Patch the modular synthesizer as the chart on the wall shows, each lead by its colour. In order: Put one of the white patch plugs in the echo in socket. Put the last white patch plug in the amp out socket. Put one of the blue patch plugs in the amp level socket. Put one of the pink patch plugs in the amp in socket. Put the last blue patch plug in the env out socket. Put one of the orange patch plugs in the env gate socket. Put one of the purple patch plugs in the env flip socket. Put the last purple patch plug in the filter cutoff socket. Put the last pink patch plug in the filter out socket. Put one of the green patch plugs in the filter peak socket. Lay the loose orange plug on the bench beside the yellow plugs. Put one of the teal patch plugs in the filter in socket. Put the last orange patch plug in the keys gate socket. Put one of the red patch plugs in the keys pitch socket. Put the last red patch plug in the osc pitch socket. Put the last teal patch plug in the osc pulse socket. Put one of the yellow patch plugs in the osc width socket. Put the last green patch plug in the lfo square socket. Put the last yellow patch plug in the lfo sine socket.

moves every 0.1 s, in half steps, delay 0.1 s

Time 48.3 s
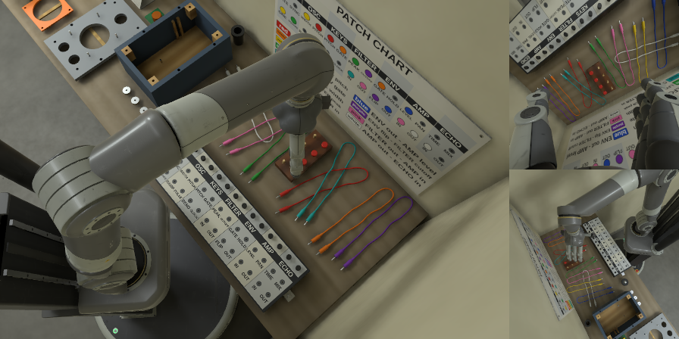C571 R514721352500600500494500600152t500408676i530590678m500590678r470590678e436635294

hold
R500496500
R500486500e500486500
R500474500e500472500
R500462500e500462500
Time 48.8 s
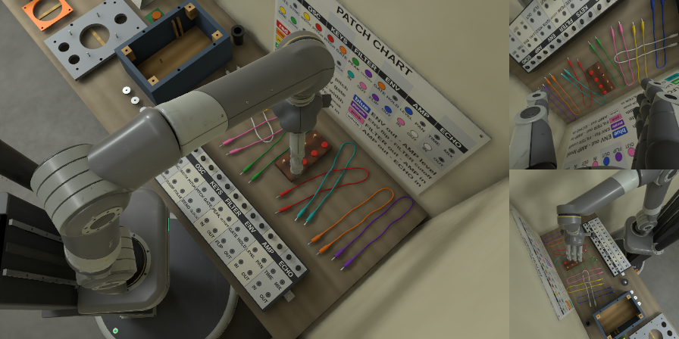C571 R514718353500600500494500600152t500408676i530590678m500590678r470590678e436634294

R499454498e500460500
R499450498e497458499
R500454500e500460500
R500460500e503460501
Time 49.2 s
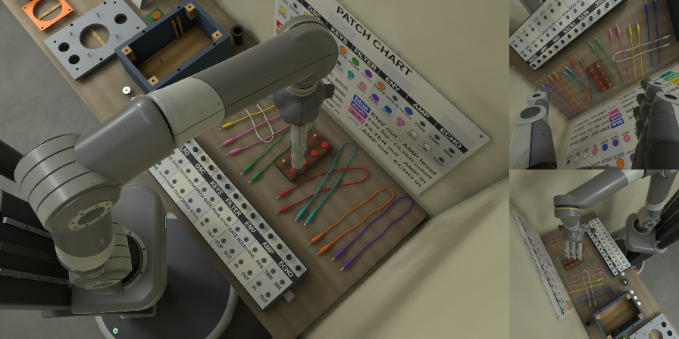C571 R514708352500600500494500600152t500408676i530590678m500590678r470590678e435625294

R500460500e500460500
R500462500e500460500
R500462500e500460500
R500460500e500460500
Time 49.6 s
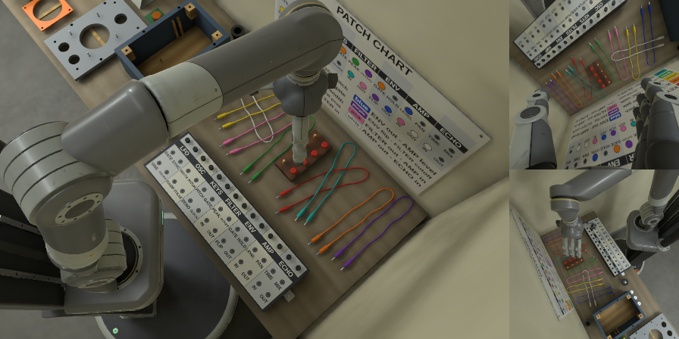C571 R514699352500600500494500600152t500408676i530590678m500590678r470590678e436616294

R500460500e500460500
R499460498e500460500
R500460500e500460500
R500462500e500460500
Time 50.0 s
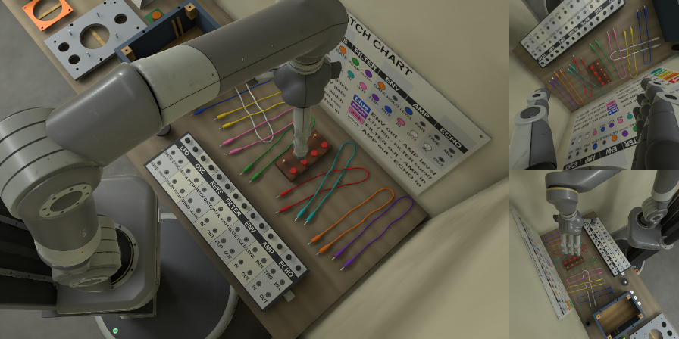C571 R514690352500600500494500600152t500408676i530590678m500590678r470590678e436607294

R500466500e502460499
R500474500e503462501
R500486500e501476502
hold
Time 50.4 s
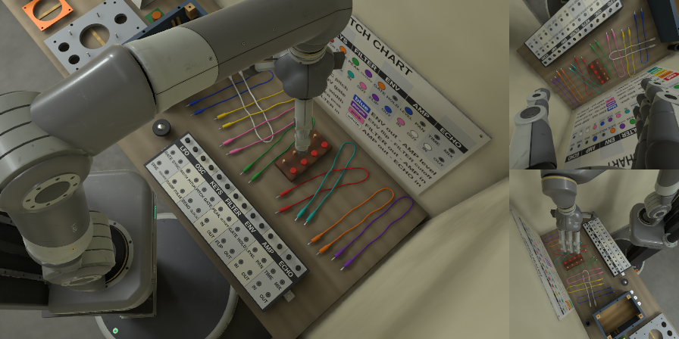C571 R514683353500600500494500600152t500408676i530590678m500590678r470590678e436598294

hold
hold
hold
hold
B499500503
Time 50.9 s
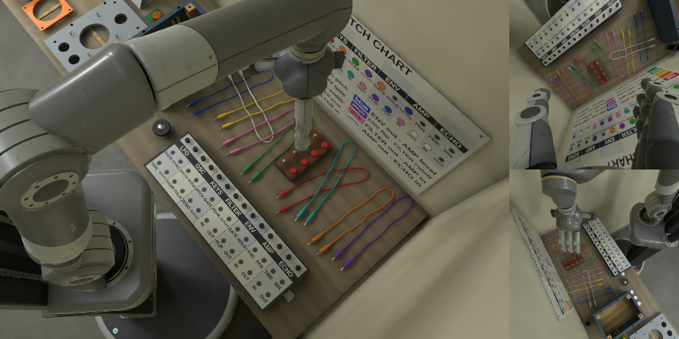C571 R514683353500600500494500600152t500408676i530590678m500590678r470590678e436597294

B496500512
B493500523
B489500535
B485499545
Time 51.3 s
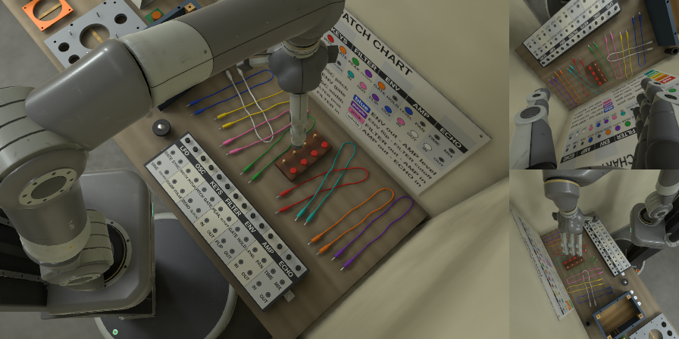C571 R510683356500600500490500600152t500408676i530590678m500590678r470590678e434597295

B482499554
R496498501 B480499561
B479499567
R498500501 B477498572
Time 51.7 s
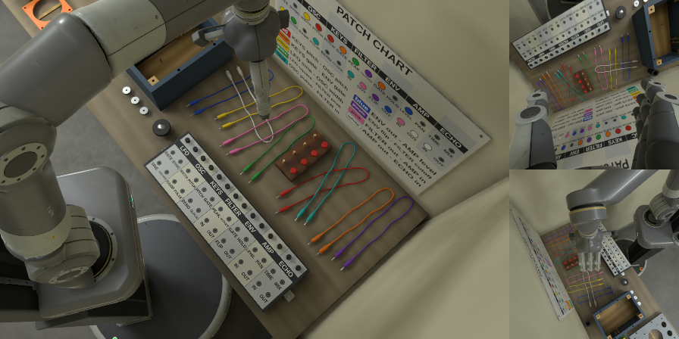C571 R488683373500600500474500597152t500408676i530590678m500590678r470590678e424597300

B476498575
B475498575
B475498574
B476498573
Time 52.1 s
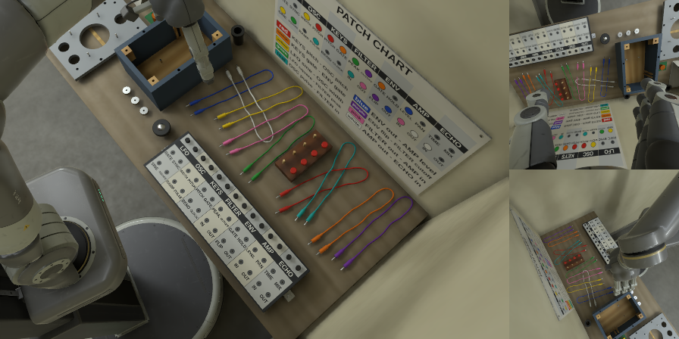C571 R454683390500600500453500588152t500408676i530590678m500590678r470590678e409597304

B478498569
B480499563
B482499555
R504500499 B484499548
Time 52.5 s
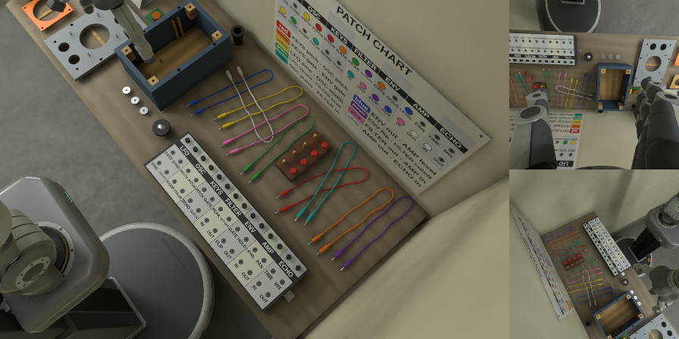C571 R420683398500600500435500576152t500408676i530590678m500590678r470590678e394597304

B487499539
R502500499 B491499529
B495499517
R506500500
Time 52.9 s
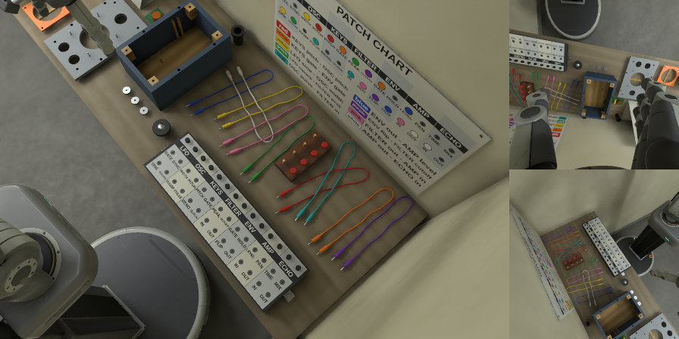C571 R399683399500600500426500567152t500408676i530590678m500590678r470590678e385597303

hold
hold
hold
B500500500
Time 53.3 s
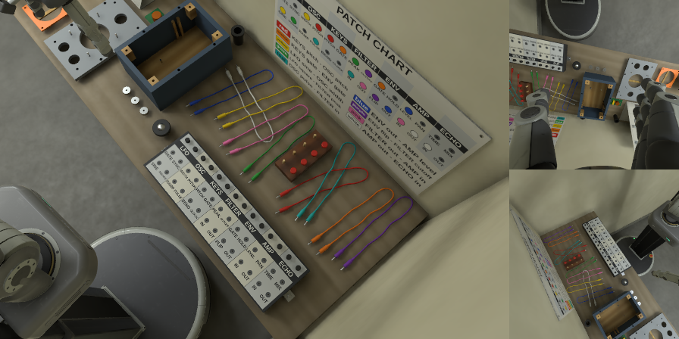C571 R399683399500600500425500567152t500408676i530590678m500590678r470590678e385597303

Ri500503499r500503499
Ri500513494r500513494
Ri500520490r500520490
Ri500527483r500527483
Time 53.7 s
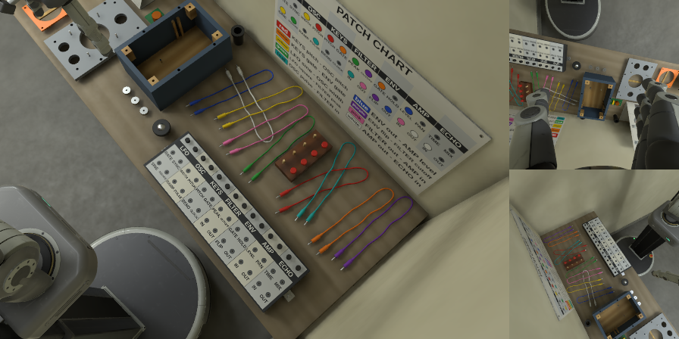C571 R399683399500600500425500567152t500408676i530595677m500590678r470595677e385597303

Ri500521485r500521485
Ri500513490r500513490
Ri500507494r500507494
hold
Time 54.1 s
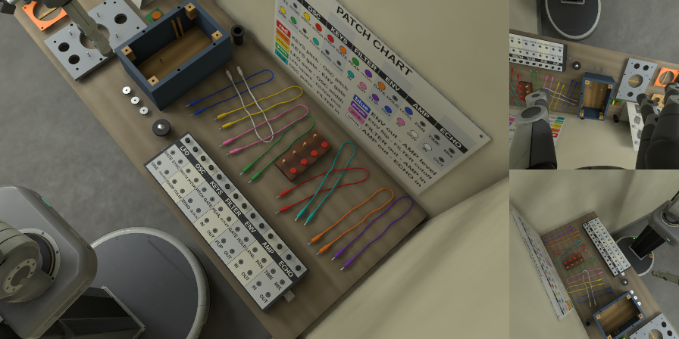C571 R399683399500600500425500567152t500407676i530622659m500590678r470622659e385597303

Rt500501500m500499500
R510502494499512498500t500509500m500491500
R526506483499528496500t500512500m500488500
R539510474500542496500t500511499m500489499
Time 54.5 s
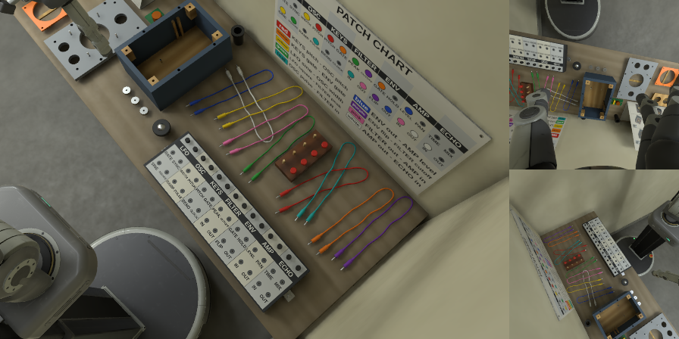C571 R399683399500600500426500567152t500408676i530625657m500589678r470625657e385597303

R546512469500554496500t500509499m500490499
R549512467500558496500t500507500m500489500
R551514467500558494500t500507500m500488500
R551514467500558494500t500507500m500488500
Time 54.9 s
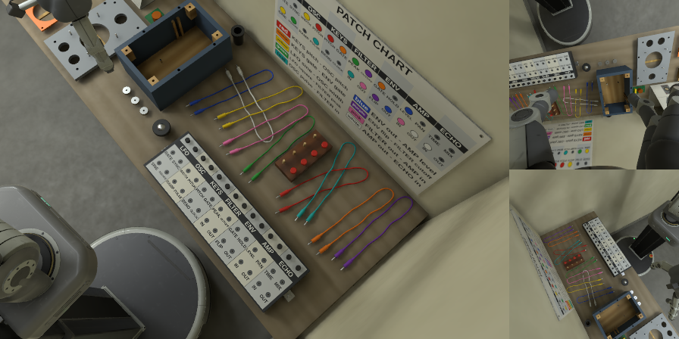C571 R409686392504600499460502591125t500423676i530625657m500571678r470625657e384596299

R551514467501558493500t500507500m500488500
R552514468501558493500t500508500m500488500
R550518469502558495500t500508499m500488500
R548522470500558496500t500509500m500488497
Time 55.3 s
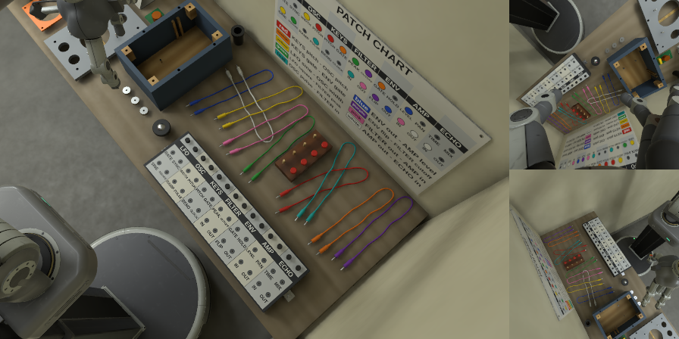C571 R421689385508600497504502600102t500431676i530625657m500556678r470625657e384596297

R548526468500558496500t500509500m500488491
R546530471500558496500t500510500m500487485
R546534471499558498500t500510500m500488486
R543538474499558498500t500510500m500489492
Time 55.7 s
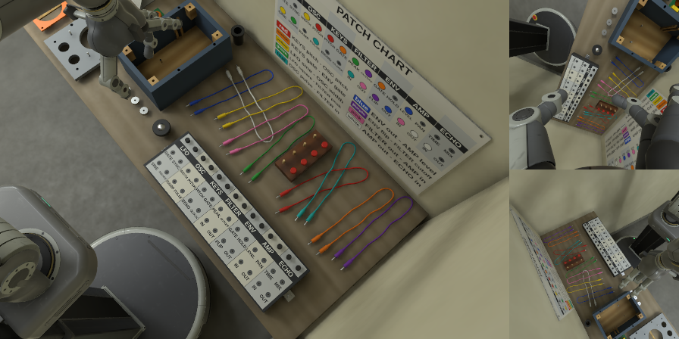C571 R431694379509599495543501590079t500440676i530625657m500541672r470625657e386596297

R542542475499558498500t500511494m500490497
R540546476499558496500t500512489
R538550476497558497500t500511485m500494499
R538552476497558499500t500513487m500494500
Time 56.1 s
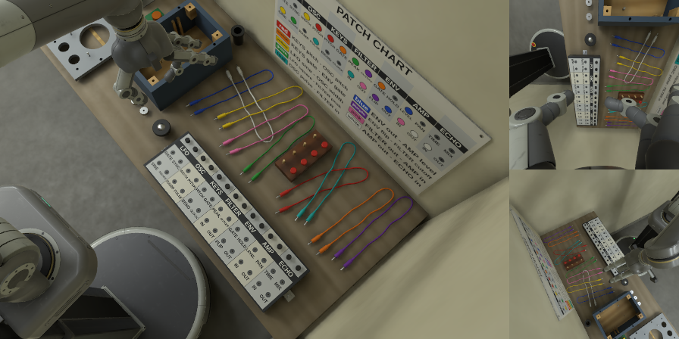C571 R441705372506599490582501557048t500455671i530625657m500526661r470625657e390598301

R539552478499558498500t500510492m500496500
R536550477499558498500t500507497
R536550477497558499500t500505499
R536550477497558497500t500505500
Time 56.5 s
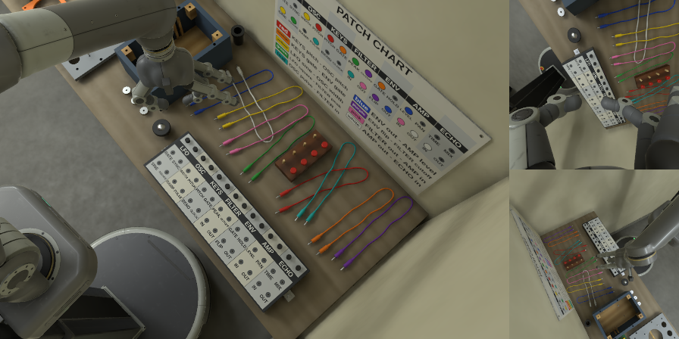C571 R450716367501599486599501515030t500469658i530625657m500521661r470625657e397601307

R536550477497556497500t500503500m500499499
R536550477497556497500t500505499i500497503m500493497r500497503
R537550479499558496500t500504500i500500501m500500499r500500501
R536550477499558496500t500503499i500498502m500496498r500498502
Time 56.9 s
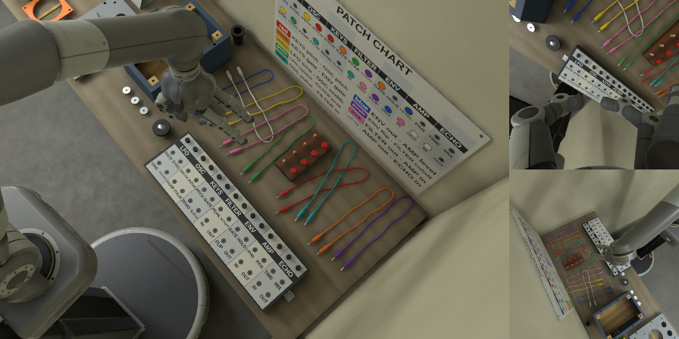C571 R457726362496599484597500475025t500472658i530625657m500521660r470625657e404605314

R536550477496558495500t500507497i500496503m500491496r500496503
R532544478497552497500t500502500i500501499m500503501r500501499
R526536483499542496500m500506503
R515522490499526496500m500507503
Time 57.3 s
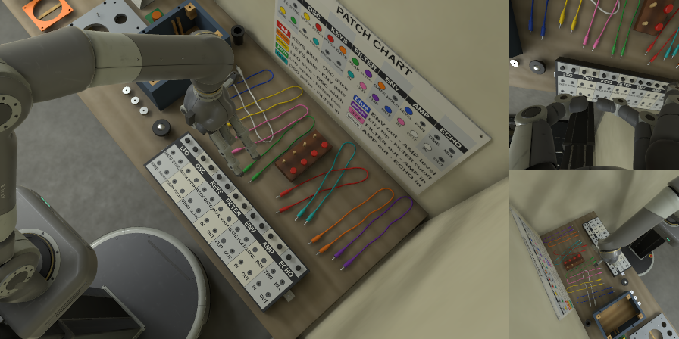C571 R464738358491598484576496435012t500478656i530621660m500513657r470621660e410611320

R507508495t500499501
hold
hold
R500498506502502499500
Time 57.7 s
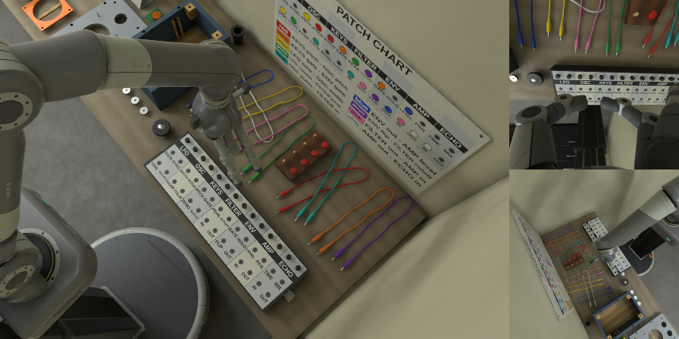C571 R468742356490598485565494424020t500477658i530624657m500521660r470624657e412612321

R505496539504516499500
R513494577507532497500
R519492607509542496500
R520490621511550496500
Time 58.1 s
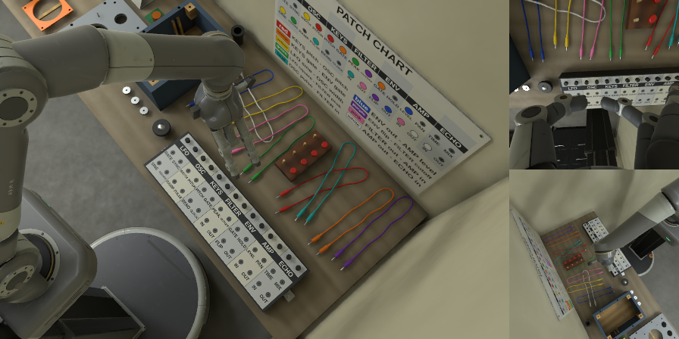C571 R469741364490599489554496416020t500477658i530624657m500521660r470624657e413614324

R523488627512554497500
R523490627513554501500
R524506624513554506500
R523528618512554508500
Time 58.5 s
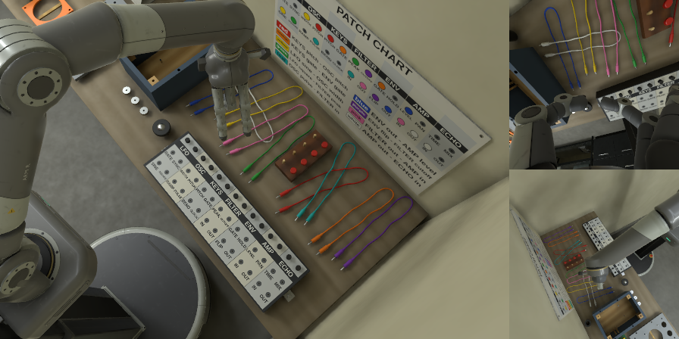C571 R474739393489599501517503401020t500477658i530624657m500521660r470624657e415623335

R520554600507554512500
R516576578504554516500e544588541
R514590561501554519500
R514592551500554522500
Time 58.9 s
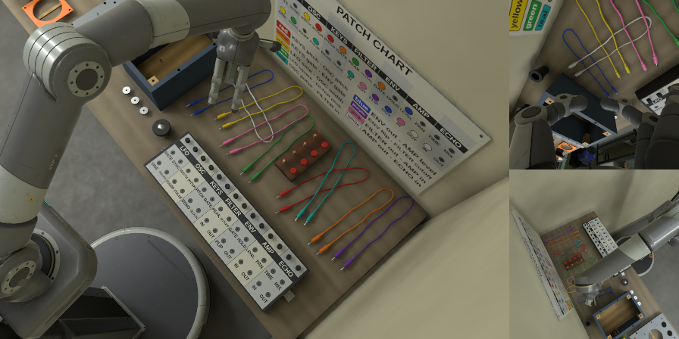C571 R478749415482598511475506403020t500477658i530624657m500521660r470625657e423642347

R513594549500554522500
R510594548500552522500
R509580539501544519500
R509562529501534514500
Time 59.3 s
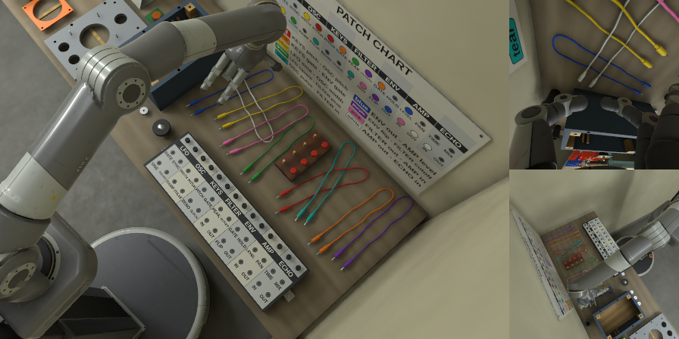C571 R479770427471594518438496421020t500477658i530624657m500521660r470625657e432666353

R506532515503518507500
R503510503503506501500
hold
hold
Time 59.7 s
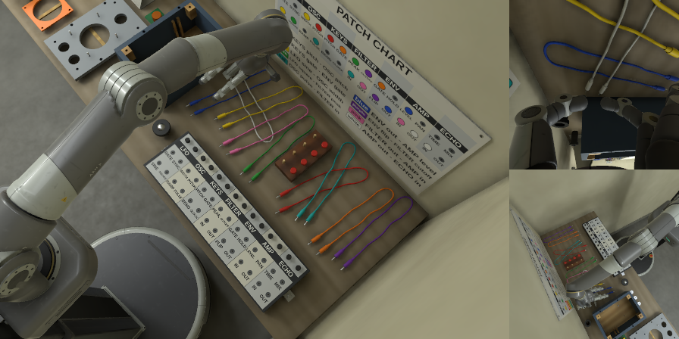C571 R481778431468592524427492432020t500477658i530624657m500521660r470625657e435677353

hold
hold
R498516505500502500500
R498534512500506500500
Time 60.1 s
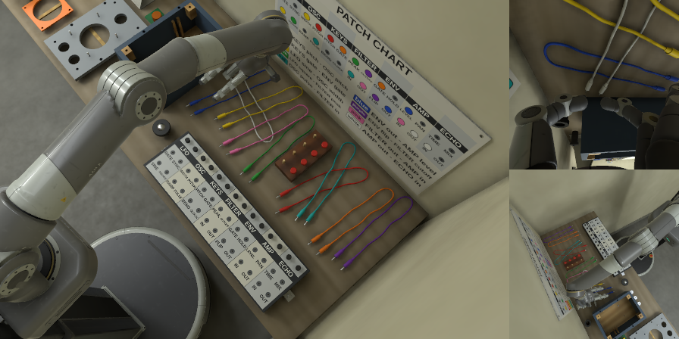C571 R481778431468592524427492432020t500477658i530624657m500521660r470625657e435676353

R497546514500506500500
R496544512500506500500
R497534508
R500524504
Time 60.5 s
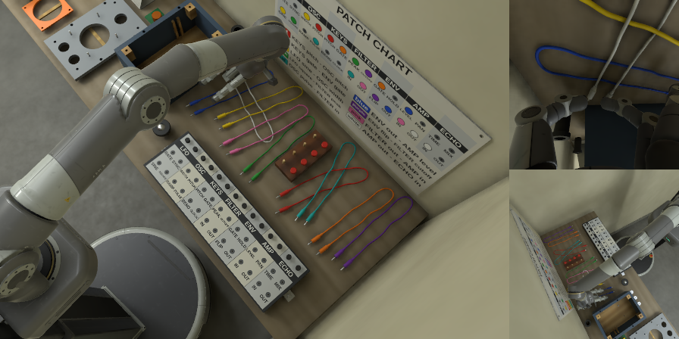C571 R480787434469592525424492436020t500477658i530624657m500521660r470625657e435684354

R501518502
R500512500
R499506498
R499506498t500499501
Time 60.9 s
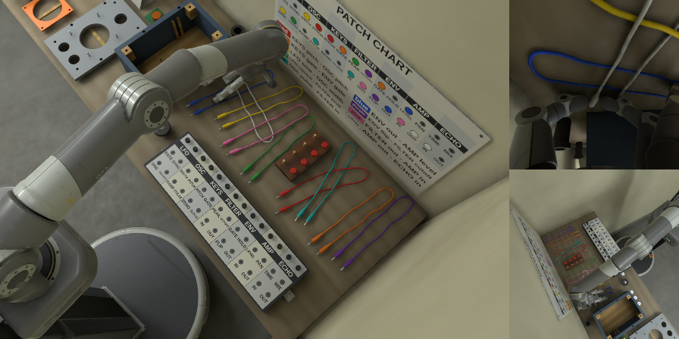C571 R480790435469592525424492436020t500478657i530624657m500521660r470625657e436688354

hold
hold
Rt500498502
Rt500503502m500496500
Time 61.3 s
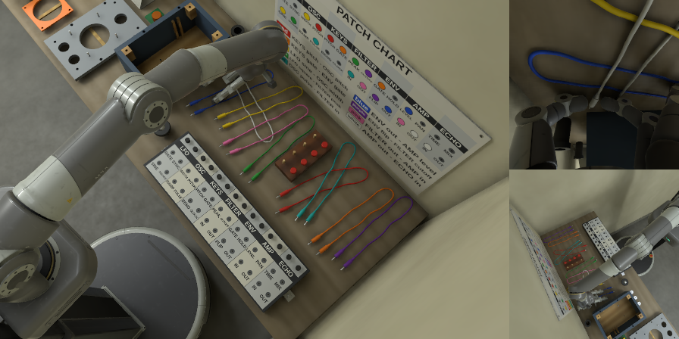C571 R480790435470592526424493436020t500478657i530625657m500521660r470625657e436688354

Rt500504501m500495500
Rm500495500
Rt500503500m500495500
Rt500503501m500495500
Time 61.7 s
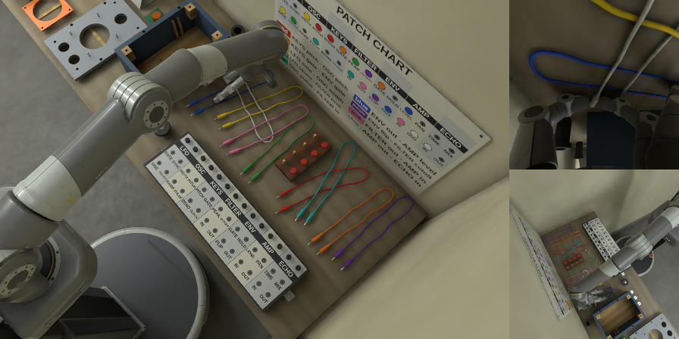C571 R480790435470592526424493436013t500481657i530625657m500516660r470625657e436688354

Rm500495500
Rt500503501m500499500
Rt500503499i500498502m500494497r500498502
Rt500507496i500494505m500487493r500495505
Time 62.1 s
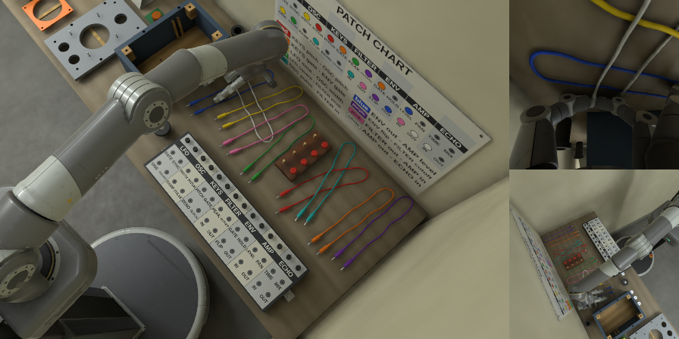C571 R480790435470592526424493436006t500483658i530625657m500512660r470625657e436688354

Rt500511494i500493506m500481489r500493506
Ri500493506r500492506
R497502499t500511494i500492506r500492506
R499498498i500492506m500481489r500492506
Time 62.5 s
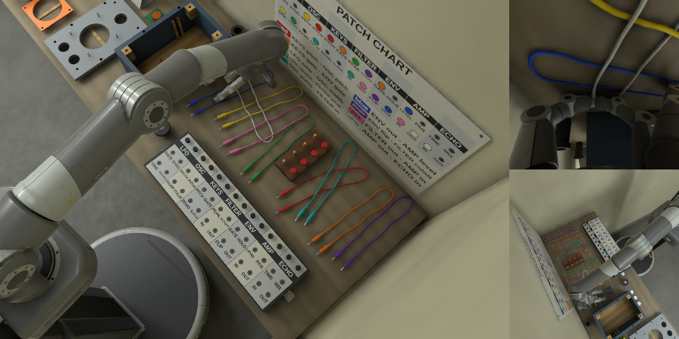C571 R480790435470592525424492436004t500484658i530621661m500511660r470618663e436688354

R500492500t500512493i500492506r500492505
R500486500i500492506r500492505
R500478500t500513493i500492505m500481488r500492505
R500472500t500510495i500492505m500486492r500492505
